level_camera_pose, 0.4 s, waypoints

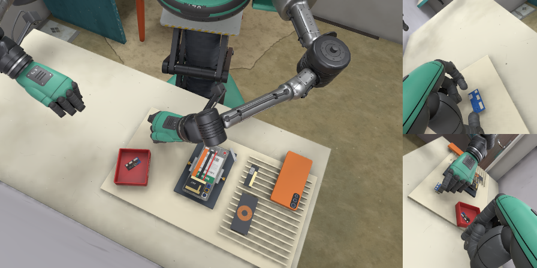R -280 591 356, 18 98 -9, 88 -20 -43, 0, tips 21 44 80, 18 47 124, 6 44 74, -10 40 67, -23 39 60. L -72 698 340, -5 99 11, 92 9 -39, 24, tips 17 -20 107, 16 -74 108, 7 -44 74, -10 -40 66, -21 -39 60. Base. Camera 720, 2 90 44, 100 -2 0
R430648339518598491588480457000t500500500i500500500m500500500r500500500l500500500 L482675335495599511592509461024t500500500i500500500m500500500r500500500l500500500 B500500500

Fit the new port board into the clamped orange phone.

Ri500501501 L482676335495599511592509461026t500501500i500499500
